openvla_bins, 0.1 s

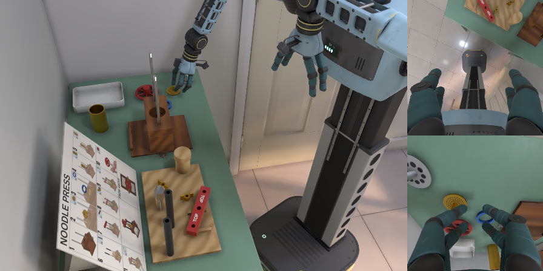R -101 -204 1643, -33 73 60, 28 68 -68, 25, tips 19 -21 131, 19 21 131, -19 21 131, -19 -21 131. L 241 -152 1018, -1 71 71, -60 -57 57, 112, tips 19 66 131, 19 -66 131, -19 -66 131, -19 66 131. Base. Camera 1083, 1 -71 -71

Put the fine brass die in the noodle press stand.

120 123 135 128 132 132 59 128 128 128 128 128 128 128 128 128 128 128 128 128 128 128 128 128 128 255 128 128 128 128 128 128 128 128 128 128 128 128 128 128 128
